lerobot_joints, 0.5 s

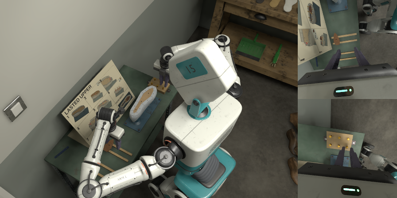R joints 99 48 -101 106 -85 84 -48, 448 -219 75, 0 1 -100, -97 -26 0, 21. L joints 105 74 -85 131 106 -101 -17, 320 293 167, 0 -1 -100, -97 -26 0, 56. Torso joints 304. Base. Camera -216 607 1359, 41 -43 -81, -71 -70 1
{"right_j1.pos": 98.9, "right_j2.pos": 48.4, "right_j3.pos": -100.5, "right_j4.pos": 106.1, "right_j5.pos": -85.2, "right_j6.pos": 84.5, "right_j7.pos": -47.9, "right_grip.pos": 16, "left_j1.pos": 105.5, "left_j2.pos": 74.2, "left_j3.pos": -85.3, "left_j4.pos": 130.7, "left_j5.pos": 106.3, "left_j6.pos": -101.5, "left_j7.pos": -16.8, "left_grip.pos": 43, "t1.pos": 304.5, "forward.pos": 0.0, "left.pos": 0.0, "turn_left.pos": 0.0}

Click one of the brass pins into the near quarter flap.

{"right_j1.pos": 97.2, "right_j2.pos": 48.4, "right_j3.pos": -101.2, "right_j4.pos": 106.3, "right_j5.pos": -87.0, "right_j6.pos": 82.7, "right_j7.pos": -47.5, "right_grip.pos": 16, "left_j1.pos": 105.5, "left_j2.pos": 74.1, "left_j3.pos": -85.3, "left_j4.pos": 130.7, "left_j5.pos": 106.3, "left_j6.pos": -101.5, "left_j7.pos": -16.8, "left_grip.pos": 43, "t1.pos": 304.7, "forward.pos": 0.0, "left.pos": 0.0, "turn_left.pos": 0.0}
